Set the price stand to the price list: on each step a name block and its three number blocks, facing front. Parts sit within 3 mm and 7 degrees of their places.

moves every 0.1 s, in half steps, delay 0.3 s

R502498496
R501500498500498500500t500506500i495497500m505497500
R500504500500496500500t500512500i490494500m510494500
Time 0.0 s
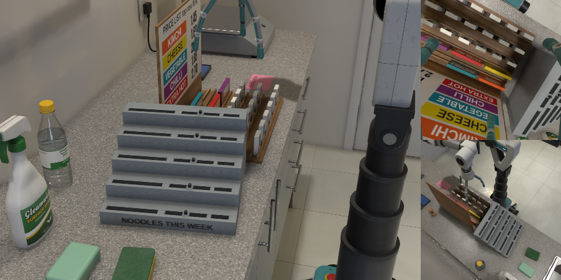C529 R516616578500600500468500405175t500404700i583548700m417548700e555558659

R496512503503490499500t500512500i490494500m510494500
R495518506503484499500t500511500i491495500m509495500
R491528509503480499500t500511500i490495500m510495500
R490534513503480499500t500511500i491495500m509495500
R487542518504478497500t500511500i491495500m509495500
R484548519505478498500t500511500i491494500m509494500
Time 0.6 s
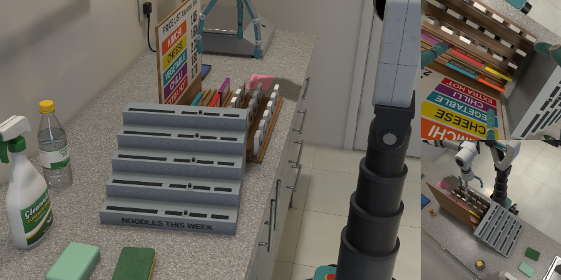C529 R515618579501600501474501403147t500421700i569540700m431540700e555560659

R483554521505478498500t500511500i491494500m509494500
R483556523504478500500t500511500i490494500m510494500
R484558525503478499500t500511500i490495500m510495500
R482558525503478499500t500511500i490495500m510495500
R483558523503480499500t500512500i490494500m510494500
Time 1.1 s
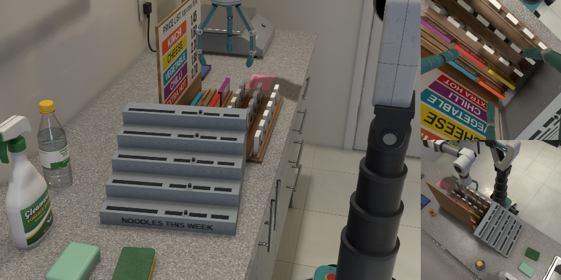C529 R511628584502600504491504401111t500440700i554531700m446531700e554568661

R483558523504480500500t500512500i490494500m510494500
R483558523504480500500t500512500i490494500m510494500e506530512
R483558523504478500500t500512500i489494500m511494500
R483556521503478499500t500513500i489494500m511494500
R487552518504478497500t500506500i490494500m510494500
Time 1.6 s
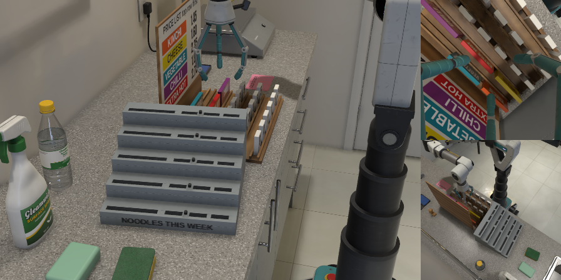C529 R507643590503600506508506401069t500461700i536521700m464521700e554576663

R488548516503482499500t500504500i495497500m505497500
R490542513503486499500t500504499i496498499m504498499
R493536510502490501500t500501500i499499500m501499500
R495528506502494501500
R497522505502496501500t500499500
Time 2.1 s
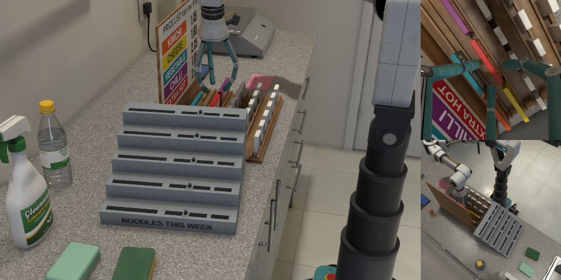C529 R504654595503600509522508403042t500473700i524514700m476514700e554582664

R499516502
R501510498
hold
hold
hold
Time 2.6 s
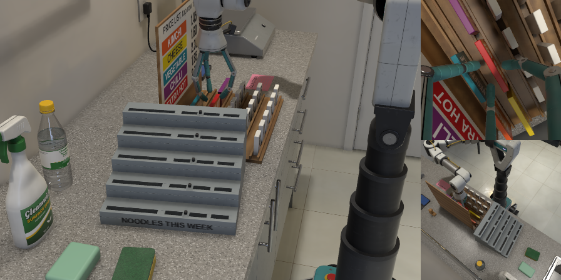C529 R503659597503600510526509404040t500474699i523513700m477513700e554585664

hold
hold
R502496496
R503494495
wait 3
R500520500
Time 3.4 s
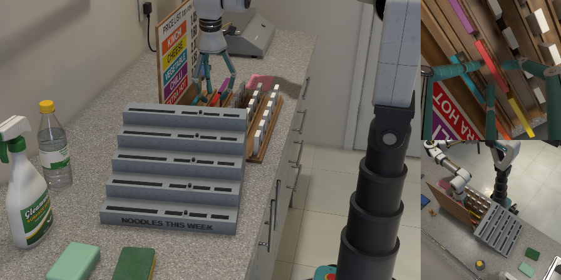C529 R503660596502600510526509404040t500474699i523513700m477513700e554585664

R500540500
R500550500
R500542500
R501524498
hold
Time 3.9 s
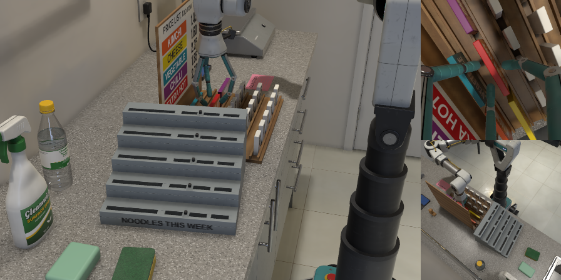C529 R503665597503599510526509404040t500474699i523513700m477513700e554588664

hold
hold
Rt500511500i488494500m510495500
hold
hold
hold
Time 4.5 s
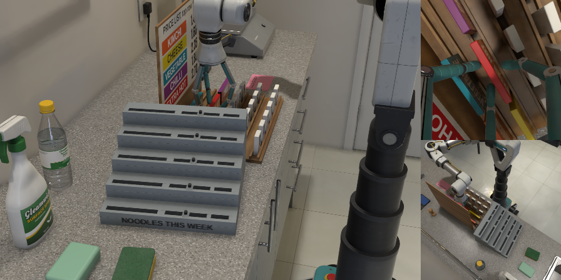C529 R503668597503600510526509404039t500474699i523513700m477513700e554590664

Ri497497499
Ri496496498m502498499
Ri494495498
Rt500501500i493495497m503498498
Rt500502500m504499498
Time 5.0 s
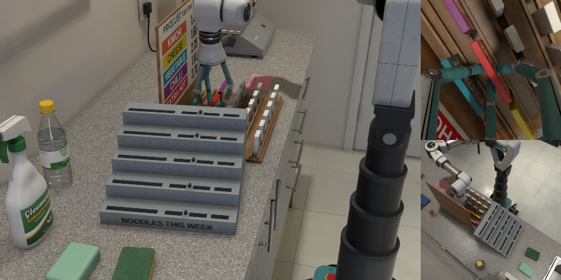C529 R503668597503600510526509404018t500484700i513507700m486508700e554590664

Rt500503500i493496497m504500499
Rt500504500m504502500
Rt500504499i492497497
hold
hold
R502478496500502500500
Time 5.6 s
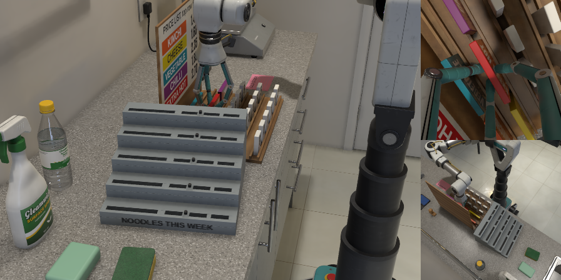C529 R503668597503600510526509404017t500485700i512507699m487507699e554590664

R502458496500506500500e501472503
R502440496500518500500
R503432495499528502500
R502434492497538501500
R502440490497542501500
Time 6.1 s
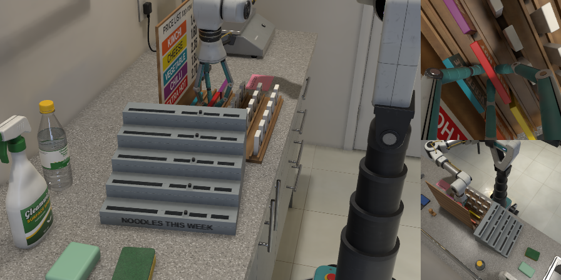C529 R503663597503600509522509403016t500486700i511508699m487508700e554586664

R502444490497546501500
R503444488497546501500
R504442486497546501500
R504444486497546501500
R504444486499546502500
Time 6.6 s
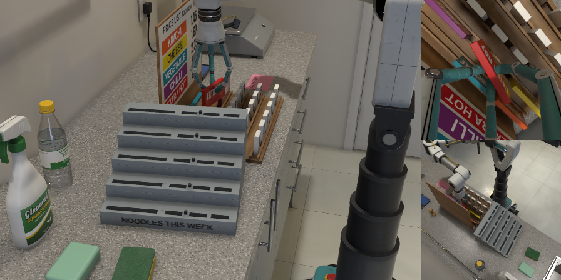C529 R503651595504600507494507400016t500486700i511508699m487508700e554580664

R504448486500546500500
R505448485497546501500
R503450484497546501500e504466497
R505452485497546501500
R505452485499546502500
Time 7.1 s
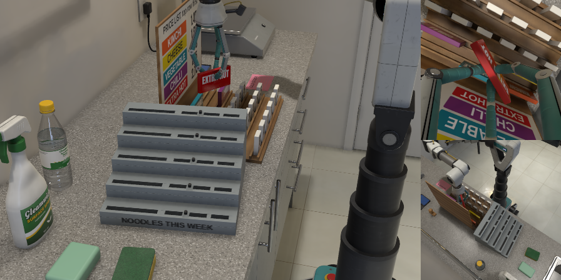C529 R504640593505600504461505408016t500486700i511508699m487508700e554574663

R505456485497546501500
R505458485497546501500
R505462485497546501500
R505464485499546502500
R504468486499546502500
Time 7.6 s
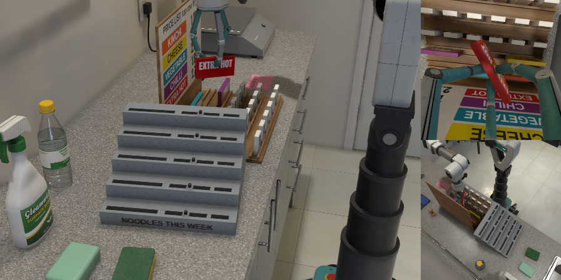C529 R504630590504600500431503427016t500486700i511508699m487508700e555567662

R504470486499544502500
R505470489497538501500
R505472489497532501500
R504478491499520502500
hold
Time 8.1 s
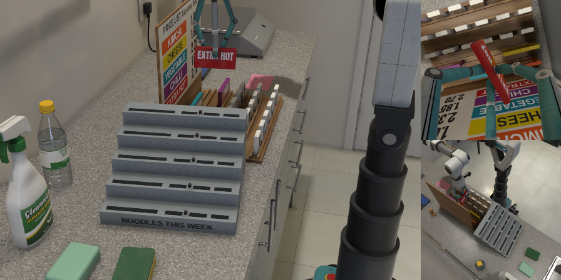C529 R505623587503600498411502455016t500486700i511508699m487508700e556563662

hold
hold
hold
B499502500
B497509501
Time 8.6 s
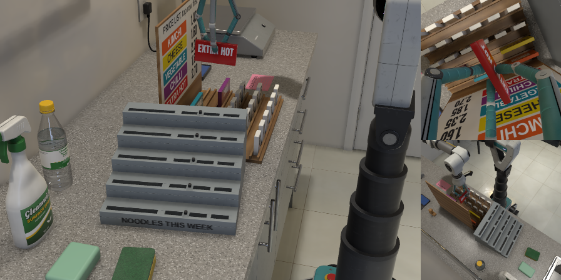C529 R505620586502600497406501465016t500486700i511508699m487508700e557561662

B495519502
R499498488 B492530503
B489539504
B486547505
B484553505
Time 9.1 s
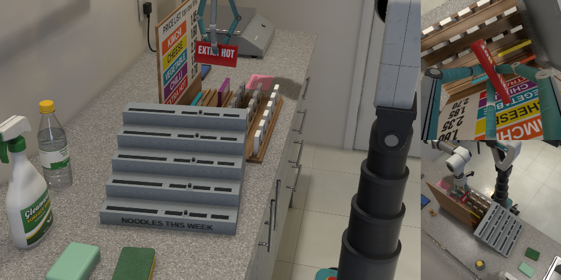C529 R505620579502600496407500464016t500486700i511508699m487508700e555561653

B483558506
B482561507
B481563507
B481564506
B482563506
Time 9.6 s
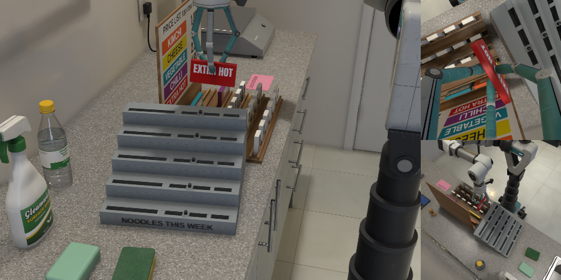C529 R503620544502600497407501462016t500486700i511508699m487508700e551561620

B482561506
B483557506
B485551506
B487543505
B490535504
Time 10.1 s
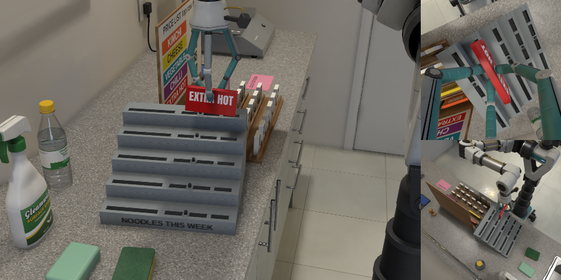C529 R502620506502600497408501460016t500486700i511508699m487508700e549561585

B493526503
B495516501
hold
hold
hold
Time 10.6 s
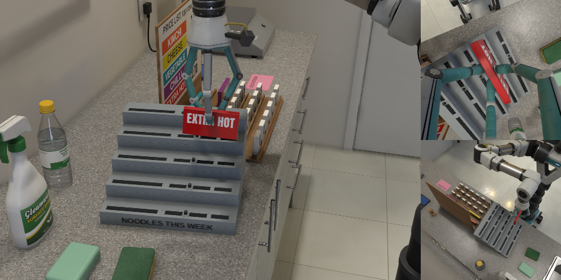C529 R501620486502600498409501459016t500486700i511508699m487508700e549561567

hold
hold
hold
hold
hold
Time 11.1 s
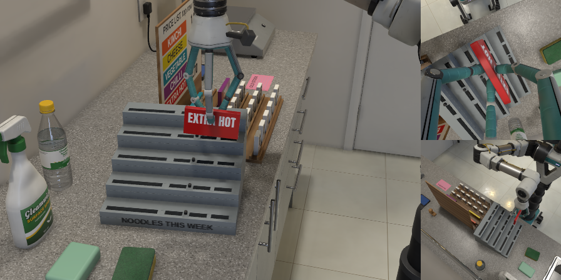C529 R502620488502600497409500459016t500486700i511508699m487508700e549561567

hold
hold
R491506496
R474518494
R450536489
R428552488
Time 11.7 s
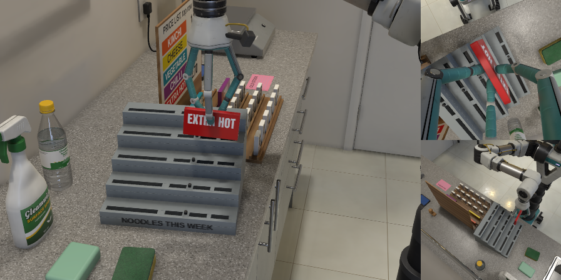C529 R502620487502600497409501459016t500486700i511508699m487508700e548561566

R411566487
R403574485
R400578486
R400582486e460546444
R403584485e462546440
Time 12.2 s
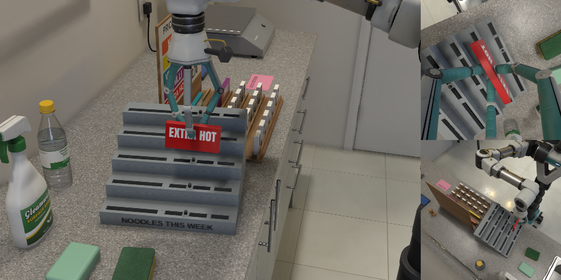C529 R486632485503600497409501459016t500486700i511508699m487508700e541569558

R409586486e467548440
R422582487e471546444
R438574491
R461560493
R480542495
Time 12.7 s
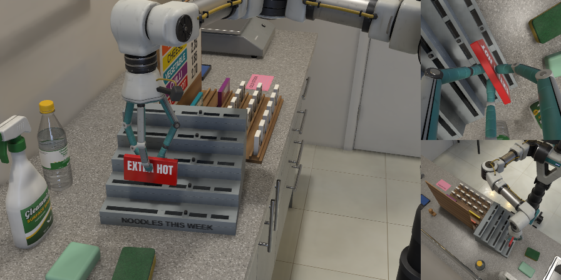C529 R467649483503600497409502459016t500486700i511508699m487508700e533579545

R495524497
hold
hold
hold
R502500496504502500500
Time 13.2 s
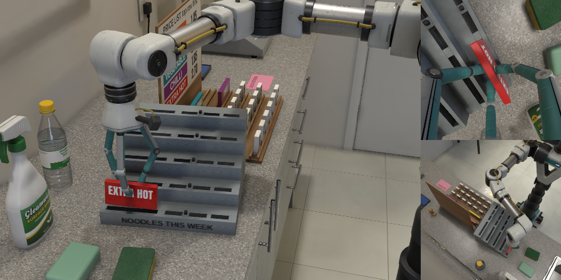C529 R460660482502600497409501459016t500486700i511508699m487508700e531584541

R500500496509502500500
R501502494
R501504494
R502506496
R503508499
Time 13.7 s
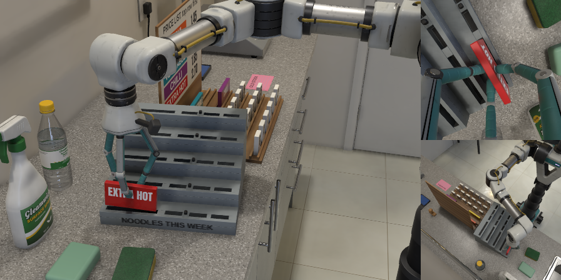C529 R460661482502600500408502460016t500486700i511508699m487508700e530584539

R504506497
R505506498
R504504497501502498500
R501506498499502497500
R499510497498500495500
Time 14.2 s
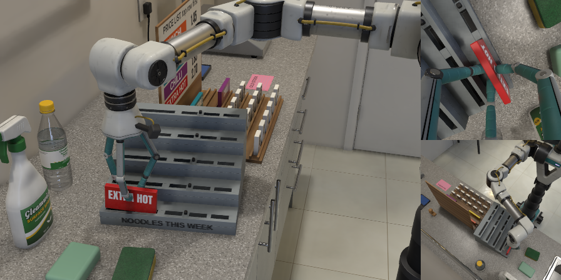C529 R460662482502600501408502460016t500486700i511508699m487508700e530585539

R496512498499500493500
R496512498499500493500
R497508496500500496500
R501504498
hold
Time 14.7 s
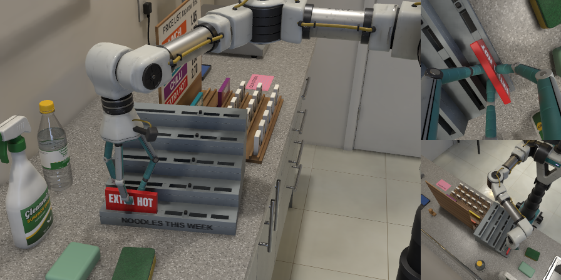C529 R459665482506600500408506461016t500486700i511508699m487508700e529586536

hold
hold
Rt500489500i511506500m491505500
Rt500491499m489506500
Rt500491498i510506499m489506499
R502498496501500498500t500493500i506503500m495503500
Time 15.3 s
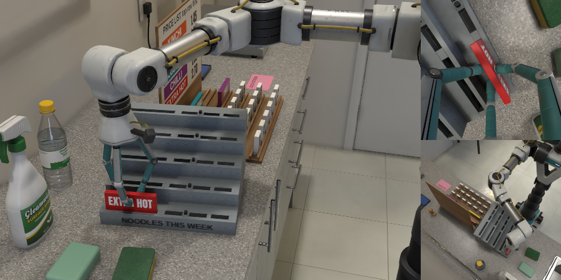C529 R459666482507600500408506460017t500486700i512508699m486508700e529587536

Rt500496501i502501500m500500501
Rt500499501i500499501m502499501
Rm502499500
hold
hold
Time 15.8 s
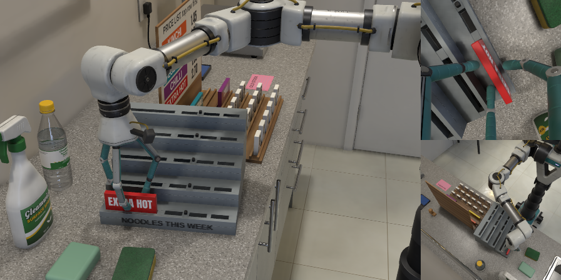C529 R459666482508600500408507460043t500472699i524515699m475514700e529587535

R501478498
R502454501500498500500
R509422513500492500500e505456513
R519404529500484500500
R532400553500472500500
R542408571500462500500
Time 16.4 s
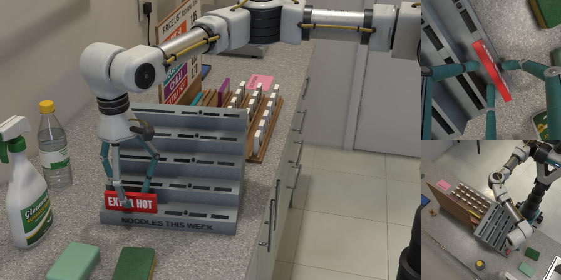C529 R460660483508600500409507459041t500473699i523513700m477513700e529584536

R548420589501458498500
R552432600501458498500e547468588
R553442607501462498500e554474592
R555450612501464498500e556478588
R556458615501464498500e561484586
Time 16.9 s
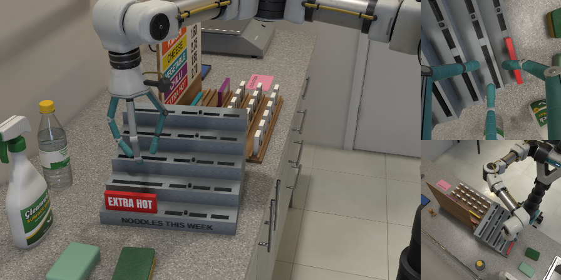C529 R467642497507600502421507439041t500473699i523513700m477513700e537574552

R555464617501466498500
R552470620501468498500
R554474621501468498500
R551482622501468498500
R550486623501468498500e576506569
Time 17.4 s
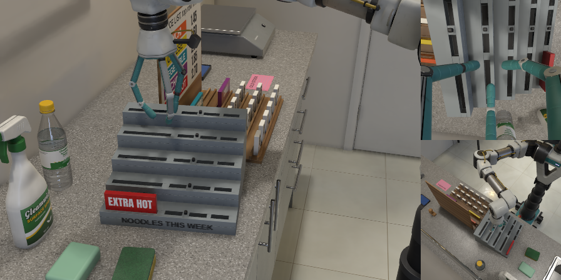C529 R478633522506600504440507420041t500473699i523513700m477513700e551570572

R550492623502470496500e576506563
R549494625503470499500e578508559
R547502624503470499500e576516554
R546504626501470498500e574518549
R545510625501470498500e571518542
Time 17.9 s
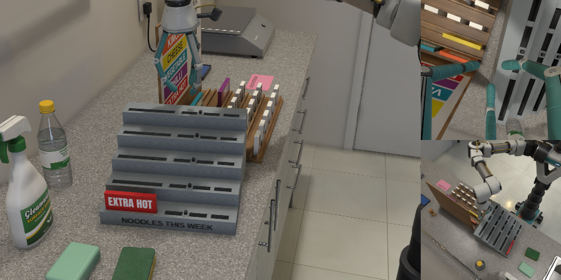C529 R489629550506600505461507408041t500473699i523513700m477513700e568572587

R543514624501468498500e571518538
R540518625503468499500e570518533
R540522625503468499500e566516529
R538528624503466499500
R537532624502466501500
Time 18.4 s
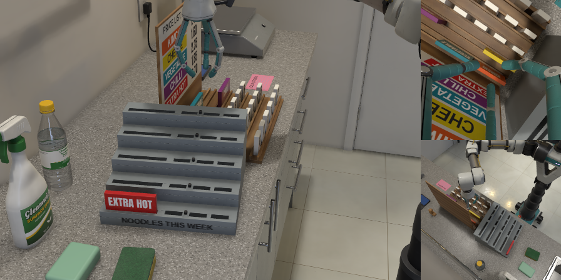C529 R498632578505600507483508402041t500473699i523513700m477513700e584575596

R536542621502464501500
R534550620500464500500
R530560614503468499500
R525568605503474499500
R520574585502482501500
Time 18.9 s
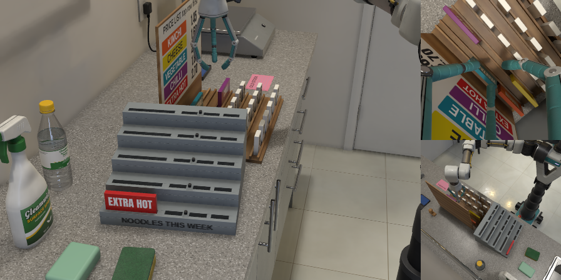C529 R506640605504600508509508401041t500473699i523513700m477513700e596580601

R515574562502488501500
R510562536e504514502
R506544516
R503524504
hold
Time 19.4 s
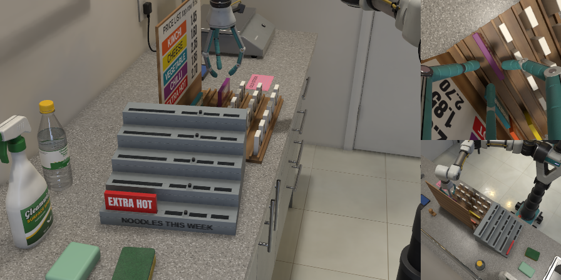C529 R511655625503600509525508403041t500473699i523513700m477513700e600585602

hold
hold
hold
hold
hold
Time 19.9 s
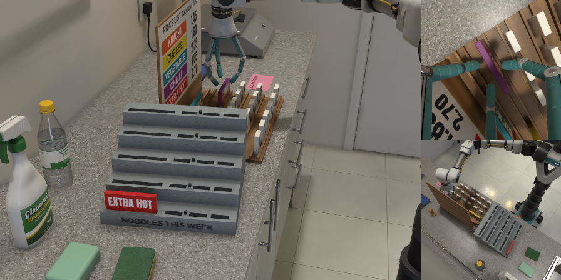C529 R511660627503600509525508404041t500473699i523513700m477513700e600586602

R500496496
hold
hold
R502496496
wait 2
R504516495500498500500
R506534496500496500500
R506544496
R504538497
R502522496
hold
